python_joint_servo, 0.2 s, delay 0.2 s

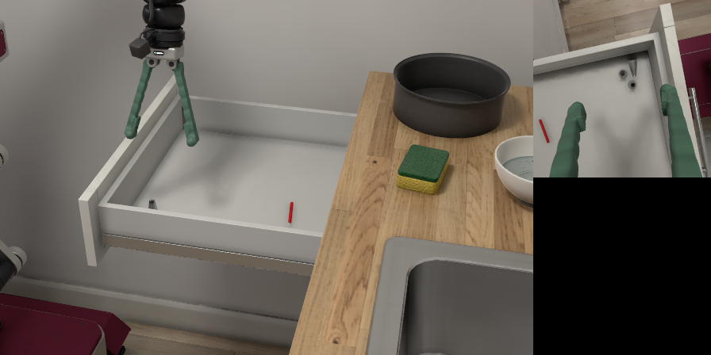R joints -29 51 -36 103 22 34 76, 561 -33 926, 0 -26 -97, -100 0 0, 96. Torso joints 283. Camera 1005 -1172 1613, -19 82 -54, 97 22 0
arm.servo_j([-0.501, 0.898, -0.627, 1.799, 0.391, 0.591, 1.321])
arm.gripper.move(0.096)
torso.move(0.283)

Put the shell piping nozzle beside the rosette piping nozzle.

finish()
